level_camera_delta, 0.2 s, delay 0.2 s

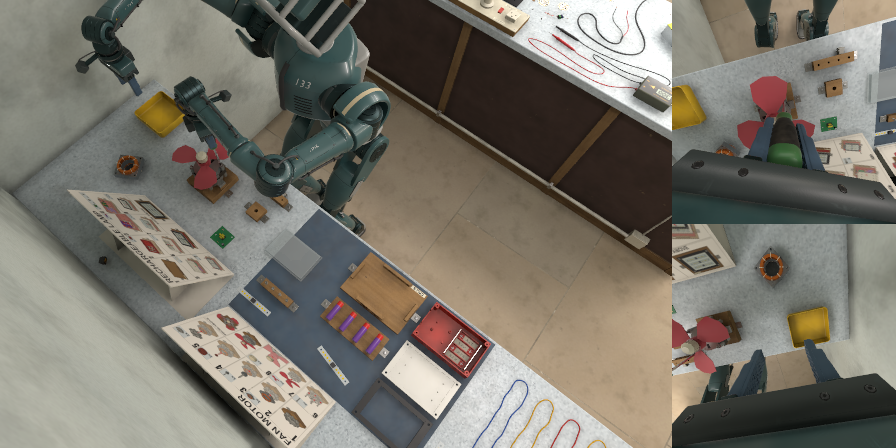R -604 1126 931, 0 100 -1, -76 0 65, 56. L -365 1173 776, 0 100 0, 39 0 -92, 29. Base. Camera 1422, 0 92 40, 100 0 0

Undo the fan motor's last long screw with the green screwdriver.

R500500500 L498502501500388500472 B500500500
